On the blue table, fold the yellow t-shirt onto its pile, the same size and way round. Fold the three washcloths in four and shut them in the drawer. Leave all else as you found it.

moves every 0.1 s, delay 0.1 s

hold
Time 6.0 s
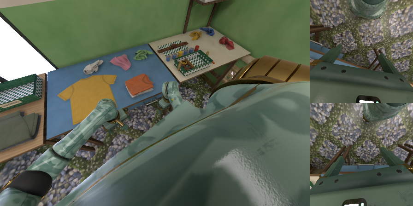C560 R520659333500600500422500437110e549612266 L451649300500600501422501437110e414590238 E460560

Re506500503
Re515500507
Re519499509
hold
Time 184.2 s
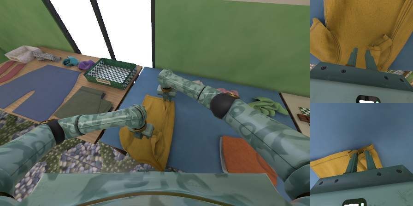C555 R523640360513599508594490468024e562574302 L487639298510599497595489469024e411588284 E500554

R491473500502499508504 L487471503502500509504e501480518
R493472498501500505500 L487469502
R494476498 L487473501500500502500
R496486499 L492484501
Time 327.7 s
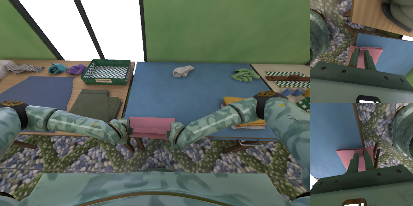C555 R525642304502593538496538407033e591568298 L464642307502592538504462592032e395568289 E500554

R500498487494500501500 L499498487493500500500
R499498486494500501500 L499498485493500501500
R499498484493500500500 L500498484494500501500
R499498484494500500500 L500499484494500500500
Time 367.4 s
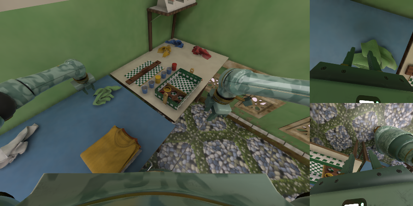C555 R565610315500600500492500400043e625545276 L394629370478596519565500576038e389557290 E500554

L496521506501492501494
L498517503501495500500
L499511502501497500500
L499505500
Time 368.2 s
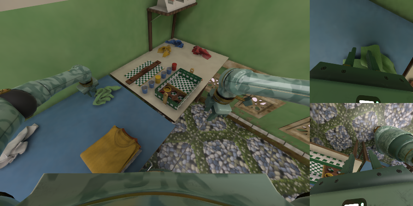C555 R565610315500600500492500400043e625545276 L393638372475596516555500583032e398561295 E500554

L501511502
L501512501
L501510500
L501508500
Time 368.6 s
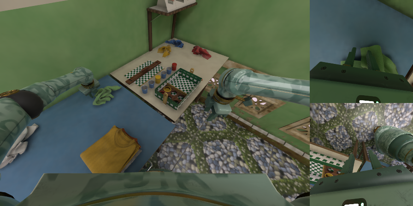C555 R565610315500600500492500400043e625545276 L393642372476596516555500583032e401563296 E500554

L500504500
L500501500
hold
hold
L501500501500500500493
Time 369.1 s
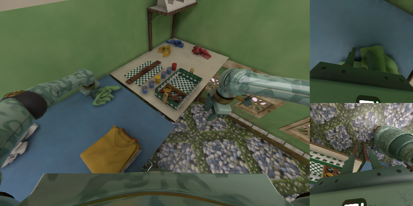C555 R565610315500600500492500400043e625545276 L393644373475596516555500583032e402565296 E500554

L501500502500500500486
L502499502
L502499502500500500492
L502499503500500500493
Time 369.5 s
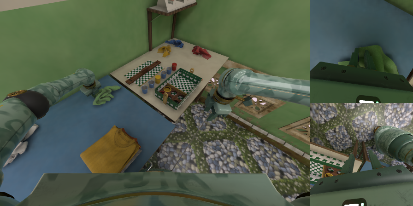C555 R565610315500600500492500400043e625545276 L394644373476596516555500583010e404565297 E500554

L502499503500500500497
L502499502
L501500502500500500495
L501500502
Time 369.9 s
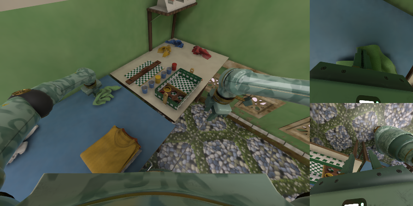C555 R565610315500600500492500400043e625545276 L395644375476596516555500583000e406565298 E500554

hold
L501499501
hold
hold
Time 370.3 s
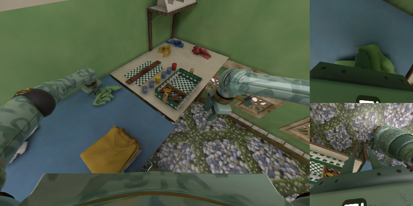C555 R565610315500600500492500400043e625545276 L395644375476596516555500583000e408565299 E500554

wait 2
L500495499
L500490500500500500522
L501490502501500499500
L503493504501500498540
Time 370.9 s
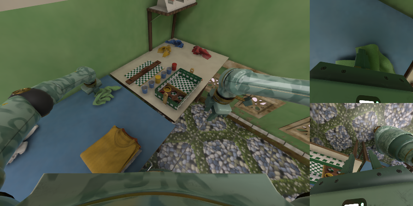C555 R565610315500600500492500400043e625545276 L395642376476596516555500583000e406564299 E500554

L503496506502500498520
L503500506502500498500
L502505504
L501508502
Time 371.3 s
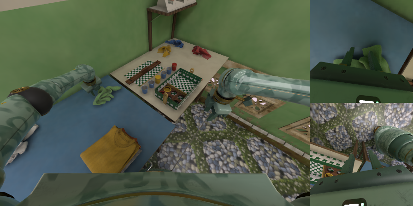C555 R565610315500600500492500400043e625545276 L396640378478596518555497583042e407563299 E500554

L500507501
L500505500
hold
hold
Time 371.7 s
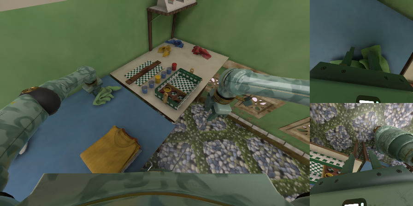C555 R565610315500600500492500400043e625545276 L396644379479596518555496583042e411565301 E500554

hold
L500501500501501500500
L500504500503501498500
L499505500
L499503500502500499500
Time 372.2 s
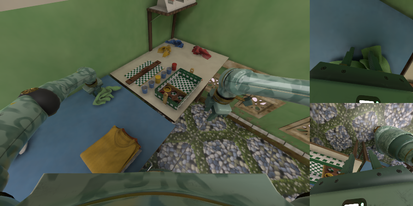C555 R565610315500600500492500400043e625545276 L397645379480596521556494583042e410566300 E500554

L499503500
hold
hold
hold
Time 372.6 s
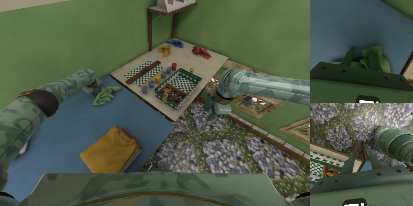C555 R565610315500600500492500400043e625545276 L396645379481596522556492583042e409566300 E500554

L499503500500500500495
L499503499
L499503499500500499492
L498503498
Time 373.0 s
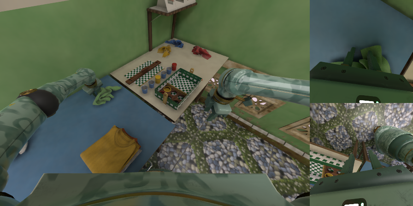C555 R565610315500600500492500400043e625545276 L396645379481596522556492583033e409566300 E500554

L498503498500501500495
L498503497
L498503497500500501495
L497503496
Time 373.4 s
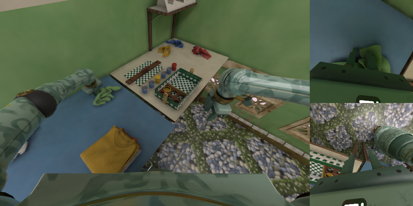C555 R565610315500600500492500400043e625545276 L396645378482596522556491582023e408566299 E500554

L497504496499500500494
hold
L498504497499500501495
L497504496
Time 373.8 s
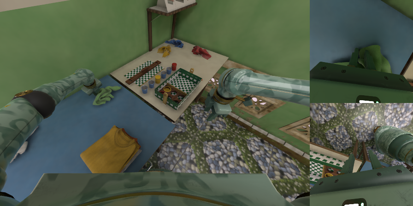C555 R565610315500600500492500400043e625545276 L396645378482596523556491582013e407566298 E500554

L497504495499500501496
L497504495
L497504496499500500497
L497505496
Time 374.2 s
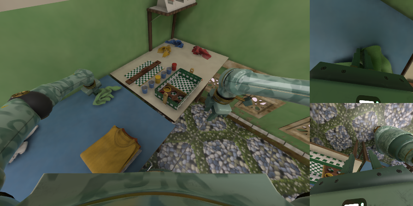C555 R565610315500600500492500400043e625545276 L395645377481596523556491582004e405566297 E500554

L497504496
L497504495
hold
hold
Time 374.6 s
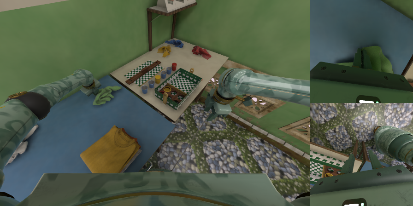C555 R565610315500600500492500400043e625545276 L394645377482596523556491583004e404566297 E500554

hold
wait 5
L498498496499499499500
L498491494500498498500
L498482492501497497500
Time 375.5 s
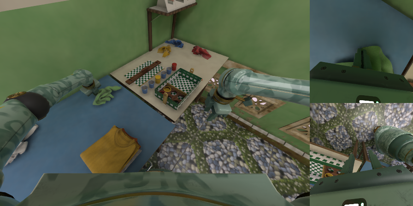C555 R565610315500600500492500400043e625545276 L394645376482596522555491583004e402566296 E500554

L499475487501496495495
L499475482501496494500
L499478478501495494500
L499483475501495494500
